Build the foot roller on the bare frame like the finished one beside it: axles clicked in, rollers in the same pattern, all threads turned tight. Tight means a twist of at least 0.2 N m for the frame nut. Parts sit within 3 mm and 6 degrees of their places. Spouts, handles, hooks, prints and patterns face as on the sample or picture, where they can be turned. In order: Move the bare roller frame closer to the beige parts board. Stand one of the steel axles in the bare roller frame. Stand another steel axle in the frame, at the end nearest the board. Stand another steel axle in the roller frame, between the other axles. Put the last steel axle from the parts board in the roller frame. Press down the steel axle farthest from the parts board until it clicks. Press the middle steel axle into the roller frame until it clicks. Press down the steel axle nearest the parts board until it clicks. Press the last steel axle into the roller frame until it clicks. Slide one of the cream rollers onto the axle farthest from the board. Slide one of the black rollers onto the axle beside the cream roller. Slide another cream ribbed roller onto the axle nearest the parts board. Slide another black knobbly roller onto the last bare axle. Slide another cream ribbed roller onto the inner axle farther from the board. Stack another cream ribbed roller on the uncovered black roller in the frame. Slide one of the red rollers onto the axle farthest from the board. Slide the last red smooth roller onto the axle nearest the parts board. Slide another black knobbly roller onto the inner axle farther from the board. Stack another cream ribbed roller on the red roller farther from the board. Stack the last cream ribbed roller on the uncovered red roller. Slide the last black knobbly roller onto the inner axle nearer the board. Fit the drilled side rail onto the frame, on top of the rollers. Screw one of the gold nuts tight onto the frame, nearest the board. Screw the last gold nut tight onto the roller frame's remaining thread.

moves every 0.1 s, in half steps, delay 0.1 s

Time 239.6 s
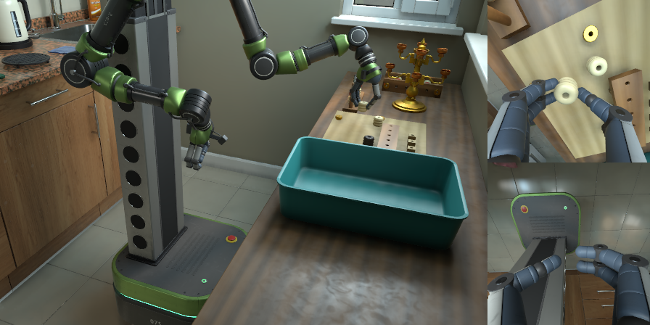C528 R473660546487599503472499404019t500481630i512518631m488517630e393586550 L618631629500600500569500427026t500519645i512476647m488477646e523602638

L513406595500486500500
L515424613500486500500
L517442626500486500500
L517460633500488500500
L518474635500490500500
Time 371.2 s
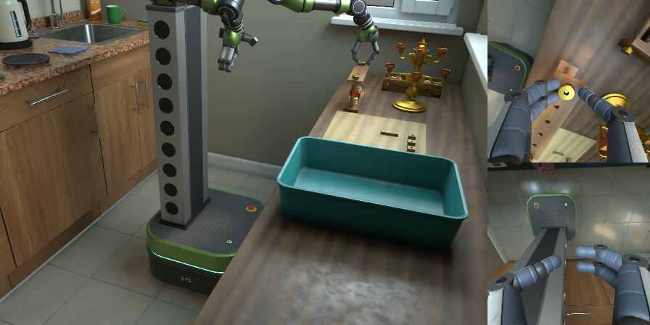C528 R493600604487599503472499404019t500481630i512518631m488517630e414526608 L636616716500600500600500504026t500522645i512480646m488479647e535545700

Li500505500m500500499
Lt500496500i500500501
Lt500495500i500499500
Lt500494500
L499498498500520500500t500499500i500503499
L497500499500554500500t500495498i500508498m500505499
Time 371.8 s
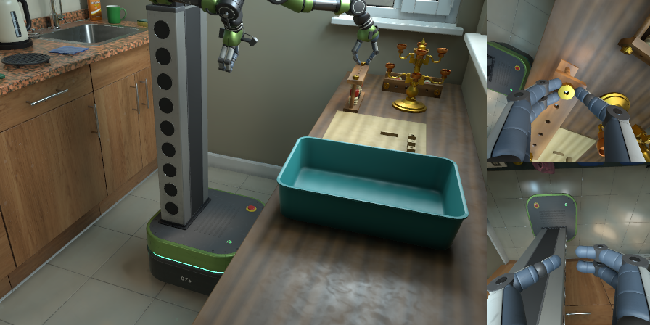C528 R493600604487599503472499404019t500481630i512518631m488517630e414526608 L636616716500600500600500504020t500517646i512481647m488479646e535545700

L496500498500590500500t500491495i500512496m500509497
L498498497500616500500t500489495i500512496
L501498497500630500500t500490496i500509497m500505499
L501498497499636498500t500490496
L499498498497638499500i500509497m500505499
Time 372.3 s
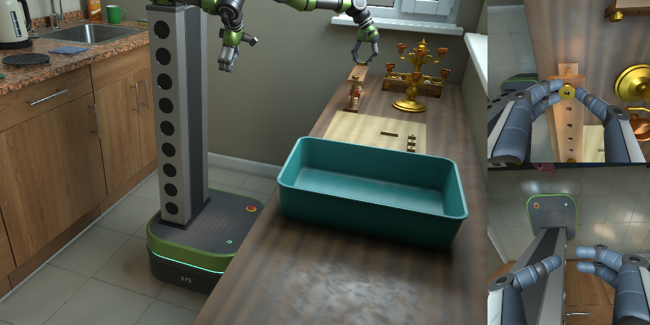C528 R493600604487599503472499404019t500481630i512518631m488517630e414526608 L636616716499600500584501446017t500516645i512483646m488482645e539543703

L498496497497636499500t500488495i500510496m500507498
L497496499498636501500i500511496m500508498
L497496499500636500500t500488495
L497496499500638500500
L497496499500638500500
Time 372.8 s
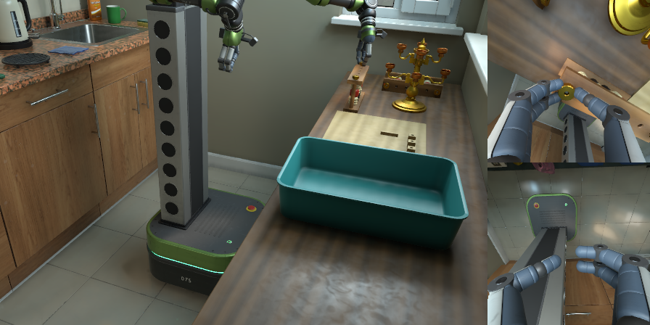C528 R493600604488599503472499404019t500481630i512518631m488517630e414526608 L635616715500600500499500400017t500516645i512484646m488482646e556535709

L497496499501638502500
L497496502501638502500
L497496502501638502500
L497496502501638502500
L498496504503638501500
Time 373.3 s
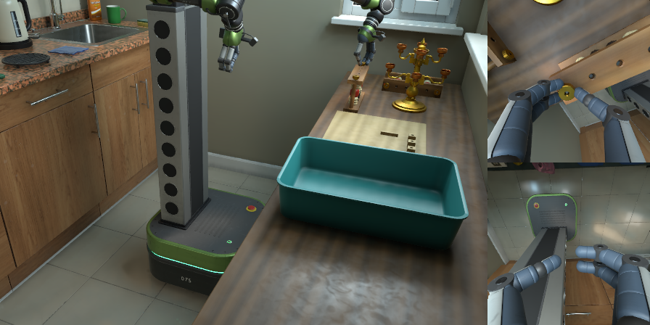C528 R493600604487599503472499404019t500481630i512518631m488517630e414526608 L635616715500600499415500447016t500516645i512484646m488482646e574523709

L498496504503638501500
L498498504503638501500
L499498503502638499500
L499498503502640499500
L499498503503640498500
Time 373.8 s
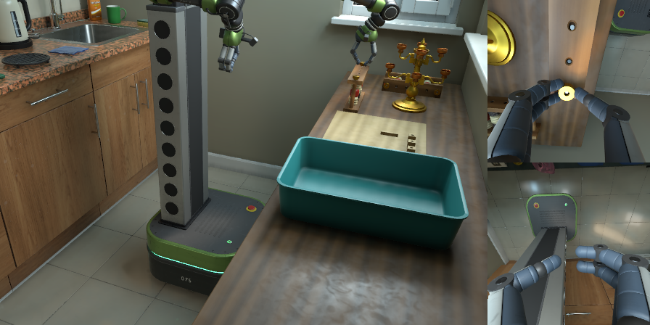C528 R493600604487599503472499404019t500481630i512518631m488517630e414526608 L635616716500600499410500543016t500516645i512484646m488482646e572525701

L499496503503640498500
L501496502503638498500
L501496502503638498500
L501496502503638498500
L500496500502640496500
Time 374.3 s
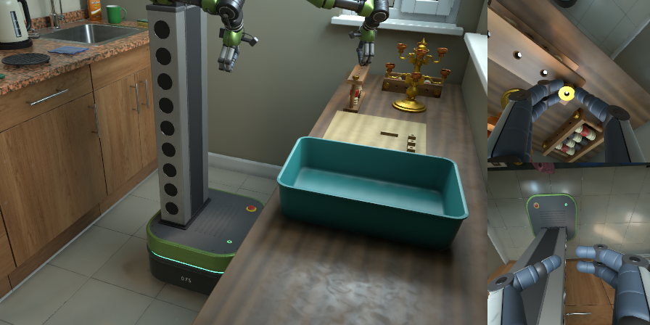C528 R493600604487599503472499404019t500481630i512518631m488517630e414526608 L635616716499600498489501599016t500516645i512484646m488482646e554537697

L502498499502640496500
L502496499502638496500
L502496499501630494500
L502496499499622496500
L504496499501590494500
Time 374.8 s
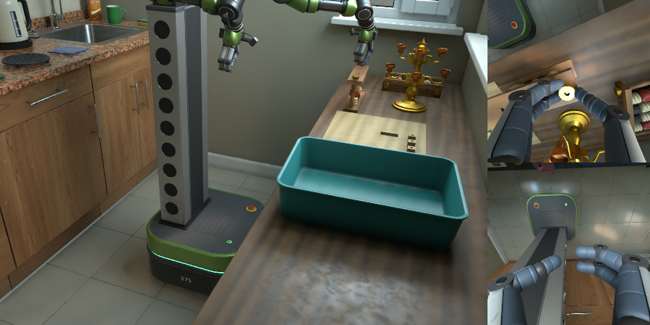C528 R493600604487599503472499404019t500481630i512518631m488517630e414526608 L635617716498600499578502563016t500516645i512484646m488482646e538544698

L504496499501552494500
L503496501
Li500510497m500509496
hold
Lt500489496i500509497m500508497
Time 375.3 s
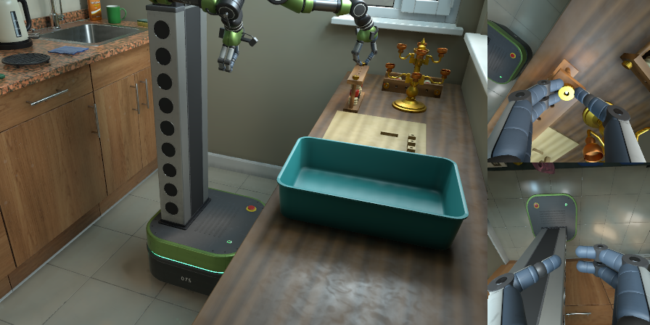C528 R493600604488599503472499404019t500481630i512518631m488517630e414526608 L636616716500600500596500527016t500516645i512484646m488482646e535545699

L500496500500498500500t500495498i500504499m500504499
L498496501500492500500t500501500i500500499m500500501
L498496501500464500500t500502500i500499500m500499500
L497496502500430500500t500503500i500498500m500498500
L496496501500400500500t500504500i500497500m500497500
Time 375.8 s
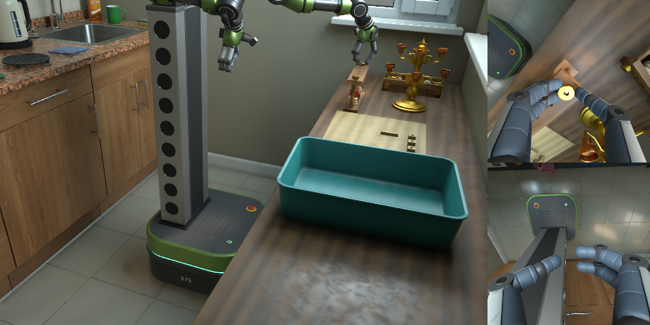C528 R493600604487599503472499404019t500481630i512518631m488517630e414526608 L636616716500600500593500538020t500518645i512482647m488479646e535545699

L497496499502382499500t500506500i500494500m500495500
L497496499502370499500m500496500
L498496501502364499500t500504501i500497500m500499500
L500496500502364499500
L499496498503364501500
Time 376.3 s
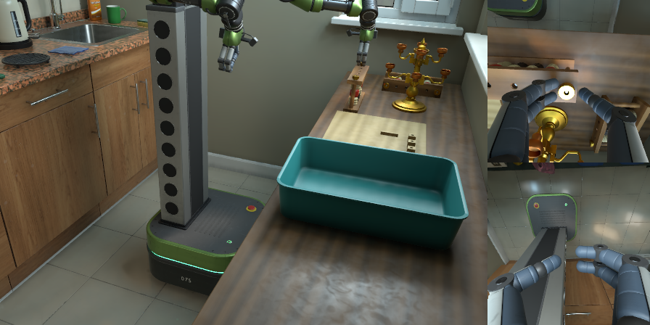C528 R493600604488599503472499404019t500481630i512518631m488517630e414526608 L635616717500600499529501596032t500524645i512476647m488475646e544542697

L496498498501364502500
L496496498501364502500
L496498498500364500500
L496496498500364500500
L496498498498364501500
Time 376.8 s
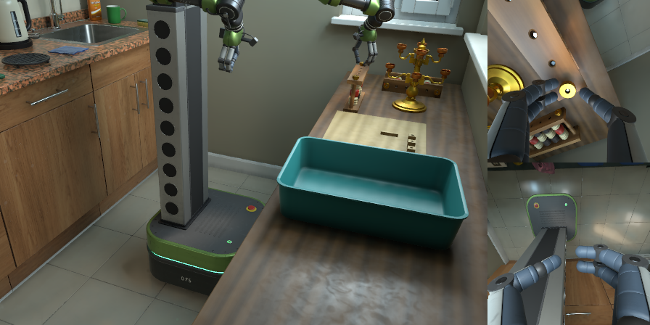C528 R493600604487599503472499404019t500481630i512518631m488517630e414526608 L635616716501600500435500576032t500525646i512476647m488476646e563532698

L497496499498364501500
L498496497498364501500
L499496498500362500500
L499496498500362500500
L497498499500364500500
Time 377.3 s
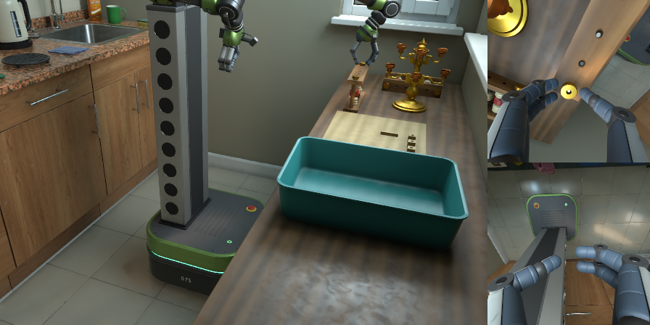C528 R493600604487599503472499404019t500481630i512518631m488517630e414526608 L635616716500600500401500486032t500525646i512476647m488476646e576521705

L499498498498364501500
L499498498498364501500
L499498498499364498500
L499498498499364498500
L499498498499364498500
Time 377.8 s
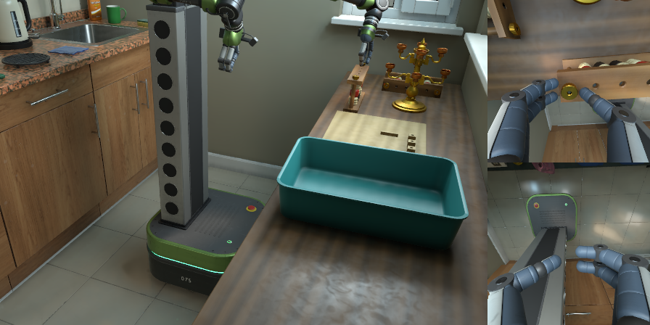C528 R493600604487599503472499404019t500481630i512518631m488517630e414526608 L636616716500600501459500409032t500525646i512476647m488476646e567528710

L499496498499364498500
L497498499499364498500
L497498499499364498500
L498498501500364500500
L498500501502364499500
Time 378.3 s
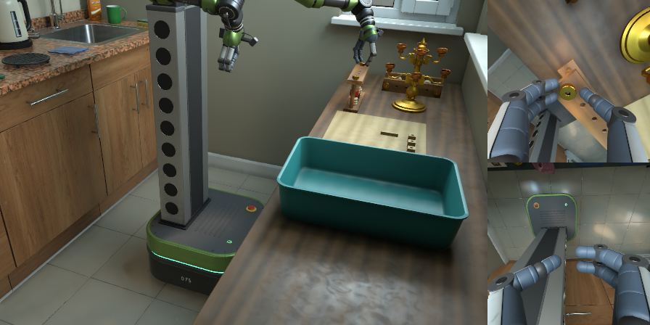C528 R493600604487599503472499404019t500481630i512518631m488517630e414526608 L636616716499600500555500417032t500525646i512476647m488476646e548540707

L498502501502366499500
L498502501501374497500
L500500500501384497500
L500498500501418497500
L501500497501456497500
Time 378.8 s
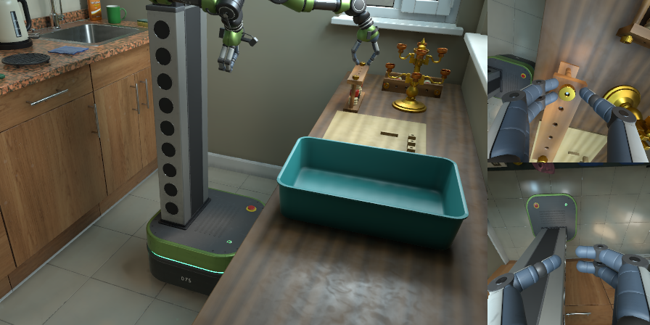C528 R493600604487599503472499404019t500481630i512518631m488517630e414526608 L636616716499600499600501495032t500525646i512476647m488476646e536545701

hold
L499500498
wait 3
L497498499
L496500501
hold
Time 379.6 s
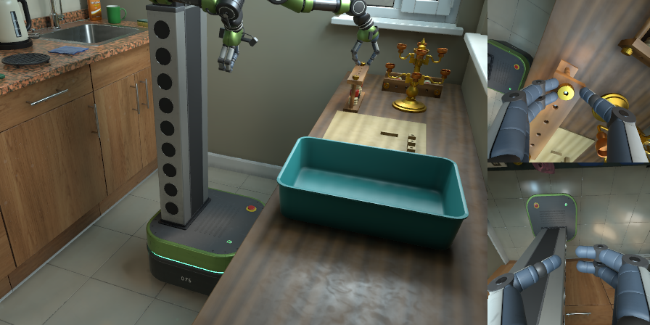C528 R493600604487599503472499404019t500481630i512518631m488517630e414526608 L636616716500600500600500506032t500525646i512476647m488476646e535545700

hold
L497498499
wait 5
L499498498t500494500i500505500m500505500
L499498496501500502500
Lt500494500i500505500
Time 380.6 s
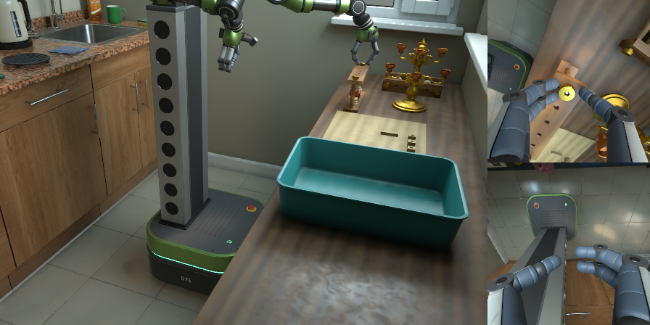C528 R493600604487599503472499404019t500481630i512518631m488517630e414526608 L636616716500600500600500506027t500522646i512478647m488478646e534545700

Lt500494500i500505500m500505500
Lt500494500i500505500m500505500
Lt500498500i500501500m500501500
Lt500494497i500505498m500504498
Lt500489495i500509497m500508497
Lt500486494i500511496m500511496
L499498498
L499498498i500511496m500511496
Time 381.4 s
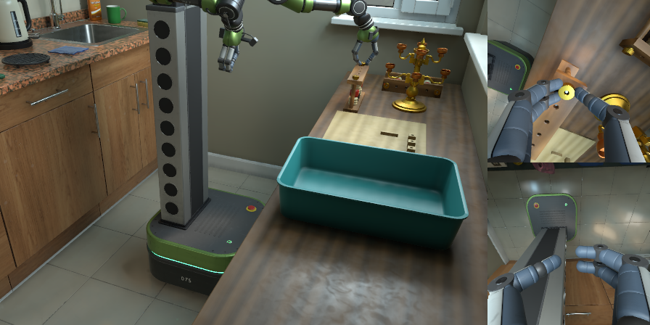C528 R493600604487599503472499404019t500481630i512518631m488517630e414526608 L636616716499600500600501506017t500516645i512483647m488482646e535545700

hold
hold
L499498498500538500500
L501498497500576500500
L499498496500610500500
L499498496499624498500
